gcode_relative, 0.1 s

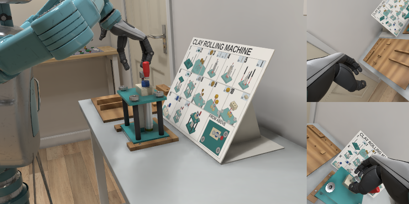R 475 -221 218, 0 0 -100, 100 -2 0, 34, tips 15 22 125, 21 71 126, 4 71 126. L 447 301 264, 0 0 -100, -97 26 0, 27, tips 15 -26 124, 24 -68 125, 7 -68 125. Base. Camera 226 -1162 393, 29 91 -29, 94 -32 -8

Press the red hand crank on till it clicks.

T1 G91 G1 X0.0 Y0.0 Z2.2 A0.0 B0.0 C0.0 S34.2
T2 G91 G1 X0.0 Y0.0 Z0.0 A0.0 B0.0 C0.0 S27.8
